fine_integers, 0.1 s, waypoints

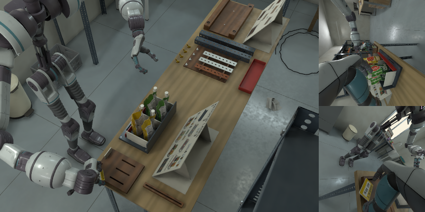R 615 -394 21, 22 27 -94, -73 68 2, 52, tips 21 9 153, 21 107 155, 9 54 93. L 536 234 204, 81 -6 -58, 8 100 0, 89, tips 21 -3 153, 30 -113 154, 6 -113 154. Base. Camera 1216 -812 1499, -30 51 -81, 87 50 -1
61546,-39405,2086,-11249,25876,2281,5170,2148,869,15284,2132,10733,15455,851,5424,9313,53559,23351,20386,905,21830,-424,8949,2106,-288,15330,3011,-11270,15443,583,-11283,15411,0,0,0

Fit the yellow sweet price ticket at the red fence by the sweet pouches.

61554,-39459,1955,-11188,25884,2242,5180,2145,837,15283,2132,10755,15455,849,5433,9260,53561,23348,20384,895,21735,-452,8940,2120,-312,15328,3017,-11290,15442,587,-11304,15413,-2,6,8
